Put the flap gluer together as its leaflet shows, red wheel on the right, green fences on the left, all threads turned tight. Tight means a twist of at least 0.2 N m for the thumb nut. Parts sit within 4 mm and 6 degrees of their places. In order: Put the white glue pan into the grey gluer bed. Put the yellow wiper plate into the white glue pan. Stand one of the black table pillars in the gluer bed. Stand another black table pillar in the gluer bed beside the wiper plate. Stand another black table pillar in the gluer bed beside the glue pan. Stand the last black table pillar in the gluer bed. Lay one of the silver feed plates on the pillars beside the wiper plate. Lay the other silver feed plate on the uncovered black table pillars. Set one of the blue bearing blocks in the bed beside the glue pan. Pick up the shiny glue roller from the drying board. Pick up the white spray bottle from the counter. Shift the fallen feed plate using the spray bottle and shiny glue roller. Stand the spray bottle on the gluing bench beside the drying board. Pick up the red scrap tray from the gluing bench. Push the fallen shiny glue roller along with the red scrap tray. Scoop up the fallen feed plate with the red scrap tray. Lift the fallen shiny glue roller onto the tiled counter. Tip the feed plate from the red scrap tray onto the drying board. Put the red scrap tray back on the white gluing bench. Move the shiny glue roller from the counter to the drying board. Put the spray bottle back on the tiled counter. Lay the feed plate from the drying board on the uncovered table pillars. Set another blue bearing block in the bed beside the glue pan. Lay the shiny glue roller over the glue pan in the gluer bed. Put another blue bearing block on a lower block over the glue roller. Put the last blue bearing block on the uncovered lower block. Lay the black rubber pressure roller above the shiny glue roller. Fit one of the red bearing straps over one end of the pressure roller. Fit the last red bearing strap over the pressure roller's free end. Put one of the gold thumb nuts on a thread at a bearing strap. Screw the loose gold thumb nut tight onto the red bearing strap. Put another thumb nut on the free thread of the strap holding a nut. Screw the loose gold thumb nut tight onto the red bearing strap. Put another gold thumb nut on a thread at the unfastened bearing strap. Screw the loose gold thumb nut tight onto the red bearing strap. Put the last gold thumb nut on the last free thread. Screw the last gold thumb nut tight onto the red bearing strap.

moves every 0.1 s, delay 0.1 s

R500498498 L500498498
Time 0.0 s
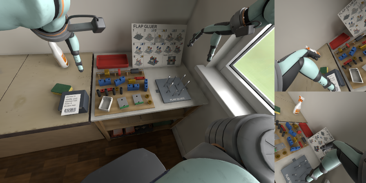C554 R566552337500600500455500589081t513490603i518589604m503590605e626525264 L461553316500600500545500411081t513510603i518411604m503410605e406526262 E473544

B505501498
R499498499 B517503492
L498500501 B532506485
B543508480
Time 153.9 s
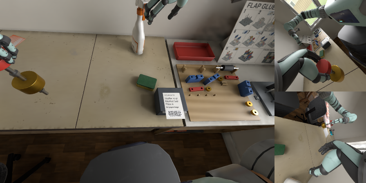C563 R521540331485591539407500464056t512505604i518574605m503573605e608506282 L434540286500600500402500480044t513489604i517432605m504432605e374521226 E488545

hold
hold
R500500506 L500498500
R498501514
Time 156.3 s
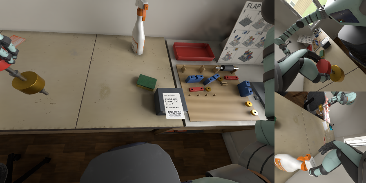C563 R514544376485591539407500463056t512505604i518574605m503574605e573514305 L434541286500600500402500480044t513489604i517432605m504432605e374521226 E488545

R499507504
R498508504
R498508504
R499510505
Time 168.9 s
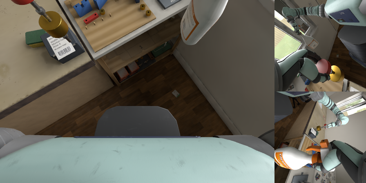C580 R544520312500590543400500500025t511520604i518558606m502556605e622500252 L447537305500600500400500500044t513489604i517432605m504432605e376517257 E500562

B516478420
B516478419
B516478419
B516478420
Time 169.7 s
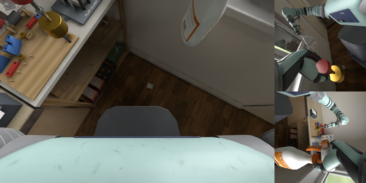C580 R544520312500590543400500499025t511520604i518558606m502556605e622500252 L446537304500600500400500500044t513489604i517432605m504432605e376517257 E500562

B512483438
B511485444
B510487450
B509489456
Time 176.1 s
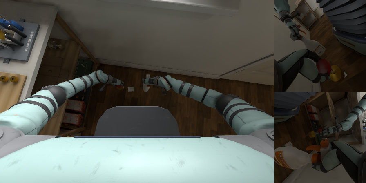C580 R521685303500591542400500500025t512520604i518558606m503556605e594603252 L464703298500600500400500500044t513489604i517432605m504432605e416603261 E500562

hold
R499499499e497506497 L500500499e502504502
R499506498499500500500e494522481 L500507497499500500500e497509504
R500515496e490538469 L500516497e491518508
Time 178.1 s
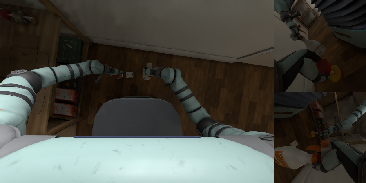C591 R521672284500590543400500500025t512520604i518558606m503556605e578609208 L464690279501600500400501500044t513489604i517432605m504432605e402590255 E500562

B536489510
B544487511
R500497500 B543488511
B534490509
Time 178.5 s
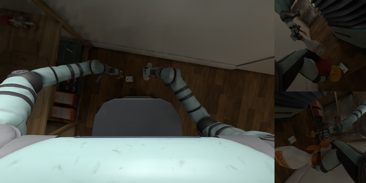C591 R521673284500591542400500500025t512520604i518558606m503556605e578609208 L464690279501600500400501500044t513489604i517432605m504432605e402590255 E500562

Lt501463488 B520494505
hold
hold
hold
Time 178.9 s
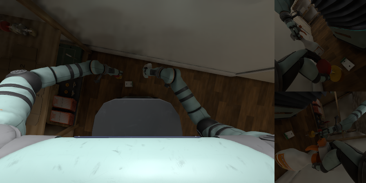C591 R521672283500591543400500500025t512520604i518558606m503556605e578608206 L463690278500600500400500500044t512489604i517432605m504432605e402589254 E500562

hold
Rm502488494
hold
hold
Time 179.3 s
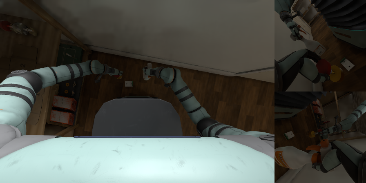C591 R521672284500591542400500500025t513520604i518558606m503556605e578609208 L464690279501600500400501500044t512489604i517432605m504432605e402590255 E500562

hold
hold
R498498496 L501500496501499500500t504463488
R495501493 L502503492501497500500
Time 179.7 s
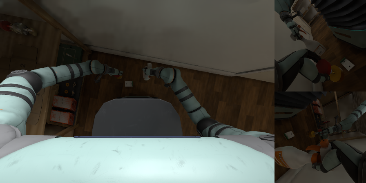C591 R521672284500591543400500500025t513520604i519558606m504556605e578609208 L464690279501600500400501500044t512489604i517432605m504432605e402590255 E500562

R492504489500499501500 L503507488502496500500
R490506486 L503511485502495500500
R489507485 L503512483502495499500
R489508485501500501500 L504512483503495499500
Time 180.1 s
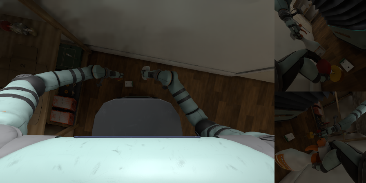C591 R518675280499591542400499499025t513520604i519558606m504556604e576609205 L465694274501600502400501494044t512489604i517432605m504432605e403593251 E500562

R489508484501499502500 L504513483503495500500
R489507484e498500500 L504513483503495500500
R489507485500499501500e501500503 L504512484503494500500
R489507485e498501502 L504513485503494500500
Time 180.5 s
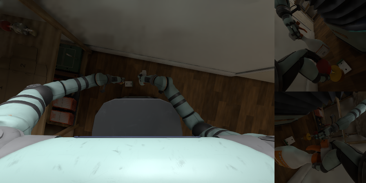C591 R512681274497590543400497498025t513520604i519558606m504556605e573609203 L467701267501600506401502486044t512489604i517432605m504432605e406599242 E500562

R489508484 L503515488502496500500
R489508484500499501500 L501515491501498500500
R489508485500499502500 L500513495501499501500
R489508486t504532487i498477491m500488495 L500511498501499501500
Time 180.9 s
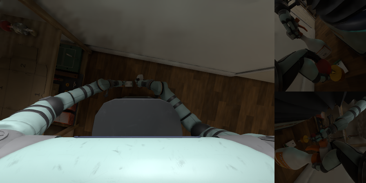C591 R507686267496590543400496497025t513520604i519558606m504556605e572609202 L468709262501600509402503480044t513489604i517432605m504432605e413605230 E500562

R492510489 L501509500
R495512493 L501508499
R498511496500499501500 L500508499
R499509497 L500506499
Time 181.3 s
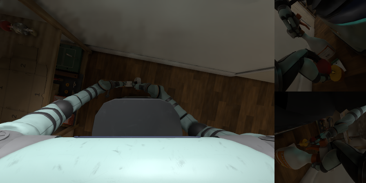C591 R504692263495590543400495497025t514520604i517558605m504556605e569610203 L468715262500600509402502479044t513489604i517432605m504432605e421608228 E500562

R500507499 L501502500
R500507499 L500499500
R500506500
R501505500
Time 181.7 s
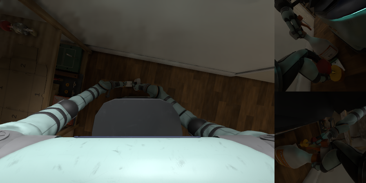C591 R503697262494590543400495496025t515520604i517558605m504556605e569610208 L468717262500600509402502479044t513489604i517432605m504432605e425609228 E500562

Rt501532487i500477492m500489496
R501498499
Lt504463488
hold
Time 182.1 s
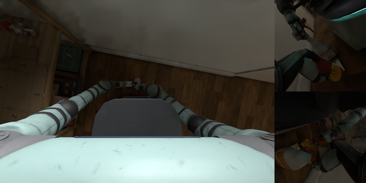C591 R503699262494590543400495496025t514520604i520558606m504556605e569611210 L468717262500600509402502479044t513489604i517432605m504432605e425609228 E500562

hold
hold
hold
R500497502499501501500 L498500502500500497500
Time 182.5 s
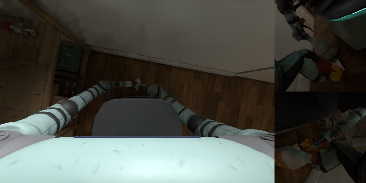C591 R503699262494590542400495496025t513520604i521558606m504556605e569611210 L468717262500600509402502479044t514489604i517432605m504432605e425609228 E500562

R500498505499502502500 L499501503500500495500
R500498506499502503500 L502500502500500496500
R500498505499502503500 L504499501500500498500
R499498506500502503500e505501517 L505498501
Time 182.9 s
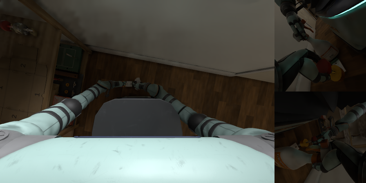C591 R503700264492591541400492498025t512520604i521558606m504556605e569611213 L468718263506599509402507479044t514489604i517432605m504432605e430610230 E500562

R499498505500501503500e504501517 L504497500
R498498503e499501509
R496497500t505532487i496477491m500488494e497502503
R495497499500501500500
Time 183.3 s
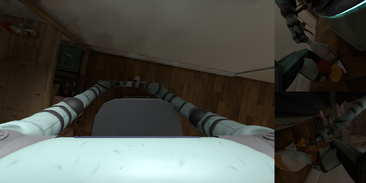C591 R502701267490591541401488500024t512520604i521558606m504556605e570611218 L469718263506599509402507479044t514489604i517432605m504432605e431610230 E500562

R495497500
R496496500
R496496499
R495496499
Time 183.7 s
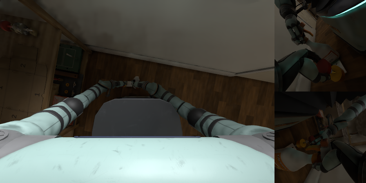C591 R501701267491591541401489501025t513520604i517558606m504556605e569611218 L469718263506599509402508479044t514489604i517432605m504432605e431610230 E500562

R495495500
R497495499
hold
hold
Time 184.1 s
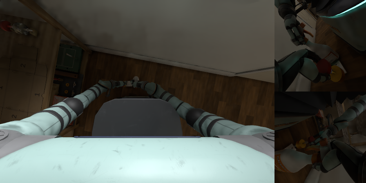C591 R499701267491591541401489501025t512520604i517558606m504556605e567611218 L469718263506599509402507479044t514489604i517432605m504432605e431610230 E500562

hold
hold
hold
hold
R500495500
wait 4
R498494499 L502497500
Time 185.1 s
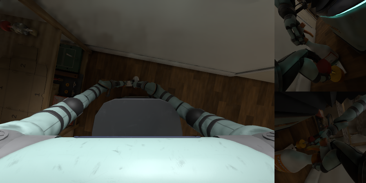C591 R499701267491591541401489501025t512520604i517558606m504556605e567611218 L469718263506599509402507479044t514489604i517432605m504432605e431610230 E500562

L503496500
R498492499 L502494499
R499490499 L501492499
R499490499 L500491500
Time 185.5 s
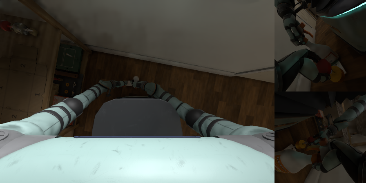C591 R498700266491591541401489501025t512520604i517558606m504556605e566611217 L470718263505599509402507479044t514489604i517432605m504432605e430610229 E500562

R499490499 L500491500
R499490500 L500491500t502463488i500523495m500515495
R500490499 L500491500
R500491499 L500492499
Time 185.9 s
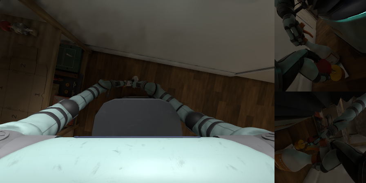C591 R498697267491591541401489501025t514520604i517558606m504556605e566611214 L470715263506599509402507479044t514489604i518432605m504432605e426609228 E500562

R500491500 L501492499
R500491500 L500492500
R501492499 L500493500
Rt501532487i500477491m500490495 L500494500
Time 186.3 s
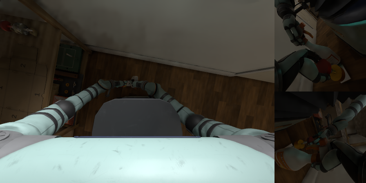C591 R498695267490591541401489501025t515520604i517558606m504555605e566611211 L470713263506599509402508479044t513489604i519432605m503433605e422608227 E500562

hold
L500497499
hold
hold
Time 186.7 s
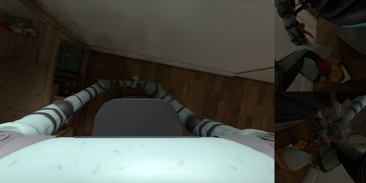C591 R498694267490591541401489501025t514520604i516558606m503555604e567611211 L470712263506599509402508479044t513489604i519432605m503433605e421608227 E500562

Rt500532487
hold
hold
hold
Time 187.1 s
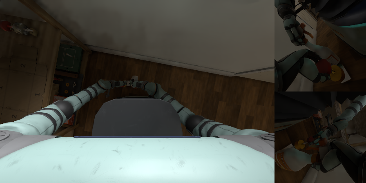C591 R498694267490591541401489501025t513520604i516558606m503556604e567611211 L470712263506599509402508479044t513489604i519432605m503433605e421608227 E500562

hold
L500498501
R500497499
hold
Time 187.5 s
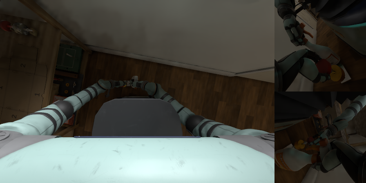C591 R498694267490591541401489501025t513520604i516558606m503556605e567611211 L470712263506599509402508479044t513489604i519432605m503433605e421608227 E500562

hold
hold
R502498496500498499500 L496497500500499499500
R503500493500497498500 L492497501500497498500
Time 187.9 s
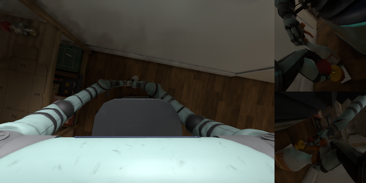C591 R498695267490591541401489501025t513520604i516558606m503556605e567611211 L470712263506599509402508479044t513489604i519432605m503433605e421608227 E500562

R502502494 L489498501500495497500
R501503496 L489498501500495497500
R500503497500499500500t501532487 L488498501500495497500
R500502497 L488498502500495497500
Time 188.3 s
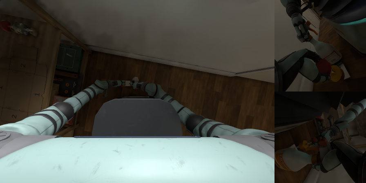C591 R499697264491591540400491499025t512520604i516558606m503556605e567611211 L466713264510599509404512473044t513489604i519432605m503433605e421608225 E500562

R500502497 L488498501500495498500
R500502498 L489498501499495498500
L491501501499496498500
R500497499 L494504501500497498500
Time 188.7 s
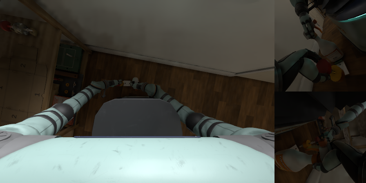C591 R499699264491591540400491498025t511520604i516558606m503556605e567611214 L461713264513599508407515466044t513489604i519432605m503433605e421608224 E500562

L498505500
R500497499 L500504500
L500503499
L501502500
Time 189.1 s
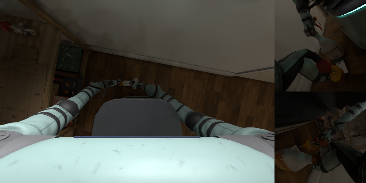C591 R499700264491591540400491498025t511520604i516558606m503556605e567611214 L459716265515599509408517463044t513489604i519432605m503433605e426609228 E500562

hold
hold
L500497499
hold
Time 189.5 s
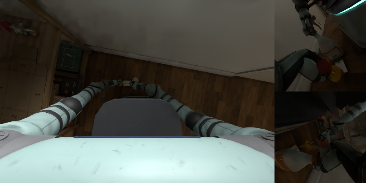C591 R499700264491591540400491498025t511520604i516558606m503556605e567611214 L459717265515599509408517463044t513489604i519432605m503433605e429610230 E500562

hold
R498497499 L501498499
R497498498 L502498499
R496498498500501501500 L503498499500500499500
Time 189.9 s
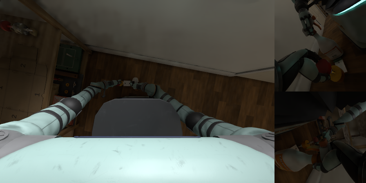C591 R499700263491591540400491498025t511520604i516558606m503556605e566611214 L460717264514599509408517463044t513489604i519432605m503433605e429610230 E500562

R496498499 L503499499499500499500
R497497499500501502500e504501512 L503498499
R500497499500500503500e510500516 L503497500e508500508
R501497499500500504500e508500512 L503497500i498524494m502514496e506500506
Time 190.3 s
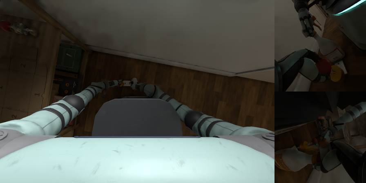C591 R497700263490591540401490499025t511520604i516558606m503556605e566611216 L461718264515599508409517463044t513489604i519432605m503433605e432610233 E500562

R501496500501500504500e504501507 L503497499e502501502
R501497500501500503500e499501500 L503497499e501502500
R501497499500500504500e495502494 L503496500e501502499
R501496499500500504500e494502492 L503496500e500502500
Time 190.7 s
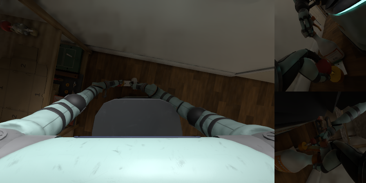C591 R497701263486590540401485499025t509520604i516558606m503557605e568611219 L462718264515599507408517463044t513489604i518432605m504433605e434610234 E500562

R500496499500500504500e494502494 L503496500e500501501
R500496499500500504500e495502496 L503496500e501501500
R500496499501500504500t507531488e495501496 L503496499e501502500
Re497502498 Le500502501
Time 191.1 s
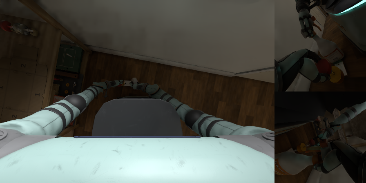C591 R497701263481590540402480499025t507520604i516558606m503558605e566611216 L463718264515599507408517463044t513489604i518432605m504433605e434610233 E500562

Le500501501
Rt510531488m501487495 Le500501501
Le500502501
Le500502501
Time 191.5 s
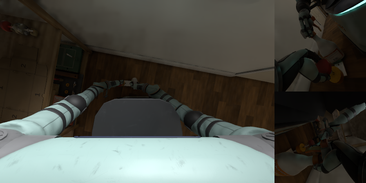C591 R497701263480589540402479499025t507520604i516558606m503558605e565611216 L464719264515599507408516463044t513489604i518432605m504433605e434610233 E500562

Le500502502
Le500502502
Le500502501
Le500502501
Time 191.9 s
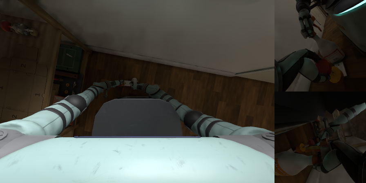C591 R497701263480589540402479499025t509520604i516558606m503557605e565611216 L464719264515599507408516463044t513489604i518432605m504433605e434610233 E500562

Le500502502
Le500502502
Rt509532487 L501496500e500502501
Le499502501
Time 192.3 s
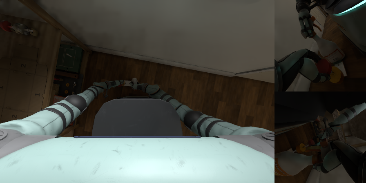C591 R497701263480589540402479499025t509520604i516558606m503557605e565611216 L464719264515599507408516463044t513489604i518432605m504433605e434610233 E500562

Le500501502
Le500501502
Le500502501
Le500502501
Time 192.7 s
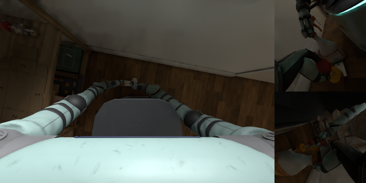C591 R497701263481589540402479499025t511520604i516558606m503557605e565611216 L464719264515599507408516463044t513489604i518432605m504433605e434610233 E500562

Le500502501
Le500501501
Le500501501
Le500501502
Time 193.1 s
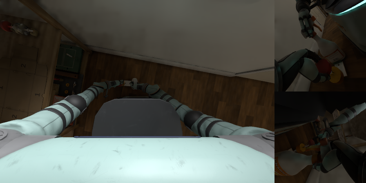C591 R497701263481589540402479499025t511520604i516558606m503557605e565611216 L464719264515599507408516463044t513489604i518432605m504433605e434610233 E500562

Le500501502
Le500502501
R500494499 Le499502500
R500493499 Le498502499
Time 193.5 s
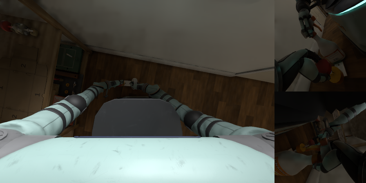C591 R497701263481589540402479499025t511520604i516558606m503557605e565611216 L464719264515599507408516463044t513489604i518432605m504433605e434610233 E500562

R500493500 Le497502499
R500492500 L500495499t504462488m500514496e497501498
R500491499 L500493500e493501494
R500491499 L501491500e488501490
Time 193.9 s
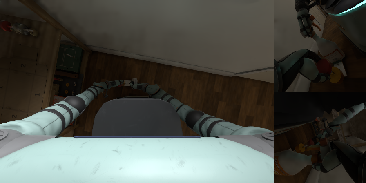C591 R497699263480589540402479499025t512520604i516558606m503556605e567611216 L464718264515599507408516463044t514489604i518432605m504433605e433610232 E500562

R500491499 L500491499e487501489
R500490499500500502500 L500491499e489501491
R500490499 L500491500e490500493
R500490500 L501490500e490500495
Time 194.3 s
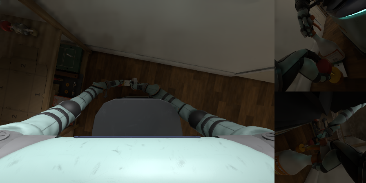C591 R497697263480589540402479499025t513520604i516558606m503556605e570611216 L464716264515599507408516463044t514489604i518432605m504433605e428610227 E500562

R499490500 L500491499e491500495
R500490499 L500491499e493501496
Le496500498
Rt501533487m500491495 L500496500
